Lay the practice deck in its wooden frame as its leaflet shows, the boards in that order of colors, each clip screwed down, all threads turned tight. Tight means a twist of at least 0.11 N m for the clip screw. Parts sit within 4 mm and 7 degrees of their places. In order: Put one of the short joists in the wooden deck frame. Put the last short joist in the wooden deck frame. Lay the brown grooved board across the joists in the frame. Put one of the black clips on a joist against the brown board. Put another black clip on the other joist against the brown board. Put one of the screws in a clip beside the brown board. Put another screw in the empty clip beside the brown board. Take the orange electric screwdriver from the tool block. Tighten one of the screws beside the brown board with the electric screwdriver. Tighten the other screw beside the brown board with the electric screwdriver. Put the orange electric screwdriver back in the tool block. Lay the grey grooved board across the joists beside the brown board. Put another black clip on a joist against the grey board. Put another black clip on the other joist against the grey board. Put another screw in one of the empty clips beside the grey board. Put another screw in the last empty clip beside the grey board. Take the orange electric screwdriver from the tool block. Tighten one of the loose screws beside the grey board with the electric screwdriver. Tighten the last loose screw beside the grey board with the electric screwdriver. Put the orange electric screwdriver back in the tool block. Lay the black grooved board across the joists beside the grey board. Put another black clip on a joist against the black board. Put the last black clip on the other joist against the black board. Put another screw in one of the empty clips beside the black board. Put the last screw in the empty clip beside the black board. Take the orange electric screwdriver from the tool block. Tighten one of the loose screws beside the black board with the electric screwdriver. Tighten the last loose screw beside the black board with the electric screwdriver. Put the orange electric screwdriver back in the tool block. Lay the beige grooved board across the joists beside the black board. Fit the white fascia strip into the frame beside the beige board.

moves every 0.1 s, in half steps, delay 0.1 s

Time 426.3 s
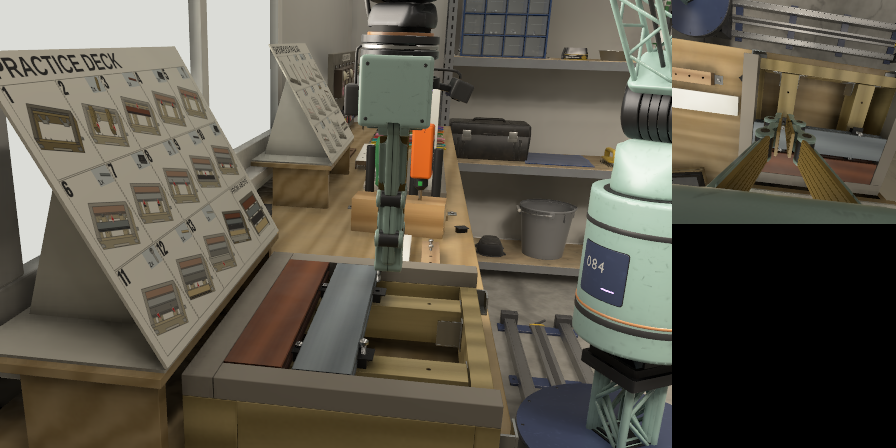C516 R515564441500600500485500401008e586413507

R500512500
R500514500
R500512500
R500508500
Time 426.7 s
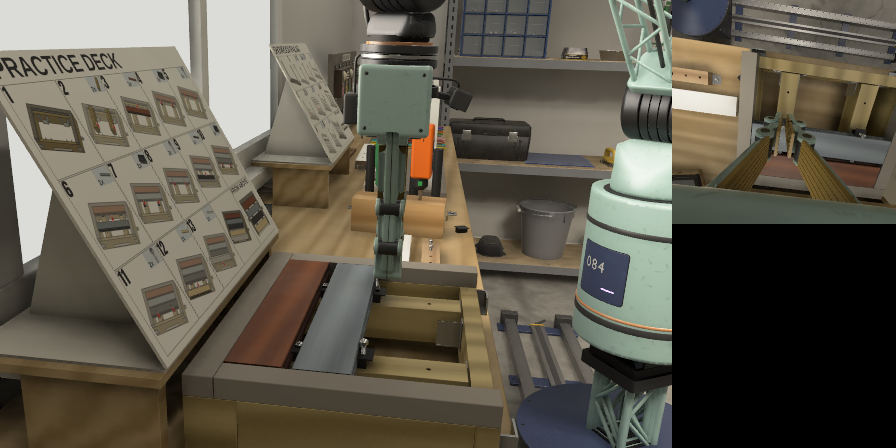C516 R515567441500600500485500401008e585414506

R500504500
hold
hold
R500502500
R500506500
